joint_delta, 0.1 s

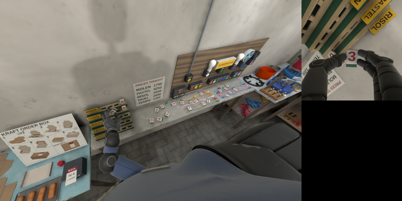R joints -4 -4 -54 123 69 -28 -76, 629 89 250, 95 -3 -30, 24 66 72, 29, tips 0 -25 176, 15 26 178, -15 26 178. Torso joints 851. Base. Head -21 49. Camera 125 -29 884, 62 -23 -75, -36 -93 0

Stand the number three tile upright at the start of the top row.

R481496499516486524656485t500514495i500489497m500489497 T501
